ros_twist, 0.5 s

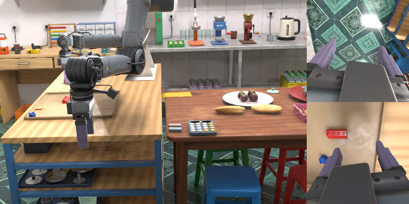R 483 -285 967, 1 -1 -100, 14 -99 1, 78. L 203 737 1051, 0 0 -100, 0 -100 0, 94. Base. Camera -27 1858 1527, 2 -95 -31, -100 -1 -3

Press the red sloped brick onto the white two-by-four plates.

right_twist: {linear: {x: 0.008, y: 0.123, z: -0.094}, angular: {x: 0.01, y: 0.01, z: -0.32}}
right_gripper: {position: 0.078}
left_twist: {linear: {x: 0.000, y: 0.000, z: 0.000}, angular: {x: 0.00, y: 0.00, z: 0.00}}
left_gripper: {position: 0.094}
cmd_vel: {linear: {x: 0.000, y: 0.000}, angular: {z: 0.000}}
